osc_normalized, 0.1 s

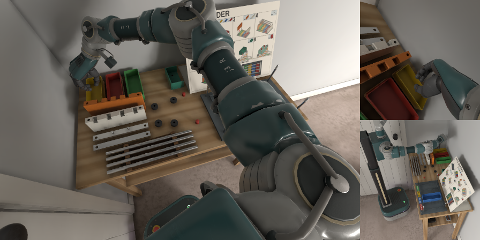R 674 21 96, 21 2 -98, -7 100 0, 13, tips 15 33 124, 23 61 125, 6 61 125, -10 40 66, -22 39 60. Base. Head -32 59. Camera 113 -39 563, 44 -28 -86, -53 -85 0

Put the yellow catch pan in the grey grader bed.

[0.060, 0.070, -0.027, -0.008, -0.008, -0.103, 0.73, 0.000, 0.000, 0.000, 0.000, 0.000, 0.000, 0.000, 0.000, 0.000, 0.000, 0.000, 0.000, 0.000, 0.000, 0.000, 0.000, 0.000, 0.000, 0.000, 0.000]
